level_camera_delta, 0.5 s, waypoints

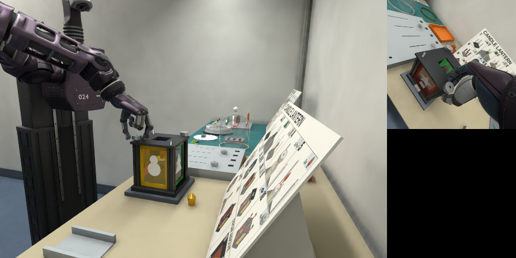R -151 151 640, -2 100 2, 100 2 3, 28, tips 13 19 104, 20 60 106, 5 59 105, -8 34 50, -19 34 46. Base. Camera 287, 0 20 98, 100 -2 0

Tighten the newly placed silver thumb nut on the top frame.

R502500499501418497499t500499500i500500500m500500500r500500503l501499503 B500500500
